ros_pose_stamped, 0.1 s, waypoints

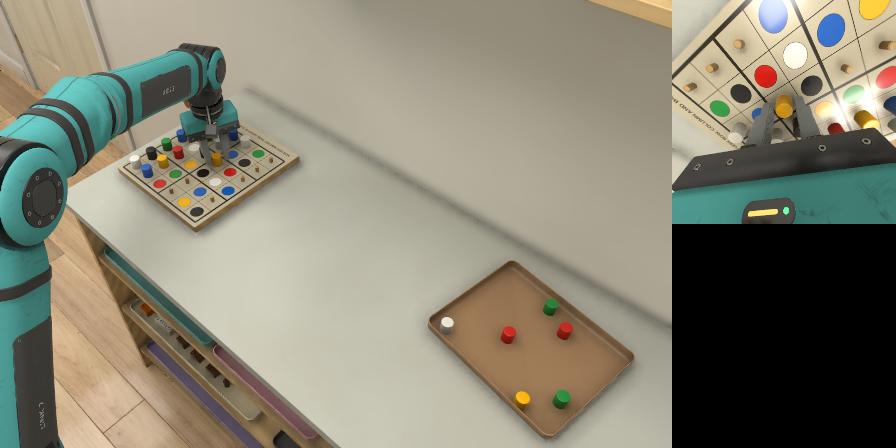R 578 616 42, 0 0 -100, -100 -2 0, 30. Camera 364 -394 886, 31 61 -73, 89 -45 0
pose: {position: {x: 0.5781, y: 0.6160, z: 0.0421}, orientation: {x: -0.713, y: 0.701, z: 0.001, w: 0.001}}
gripper: {position: 0.0299}

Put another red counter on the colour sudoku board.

pose: {position: {x: 0.5789, y: 0.6127, z: 0.0642}, orientation: {x: -0.713, y: 0.701, z: 0.002, w: 0.000}}
